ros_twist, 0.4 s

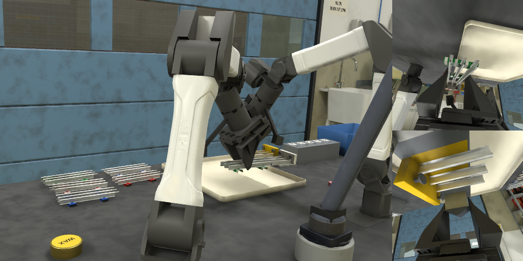R 414 -221 104, 59 -4 -81, 13 99 4, 44. L 297 -80 96, -8 -56 -83, 99 -13 0, 37. Camera -381 620 366, 76 -62 -20, -62 -78 5

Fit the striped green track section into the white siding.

right_twist: {linear: {x: 0.003, y: 0.001, z: 0.002}, angular: {x: -0.01, y: -0.01, z: -0.02}}
right_gripper: {position: 0.034}
left_twist: {linear: {x: 0.002, y: -0.003, z: 0.001}, angular: {x: 0.00, y: 0.00, z: 0.01}}
left_gripper: {position: 0.027}
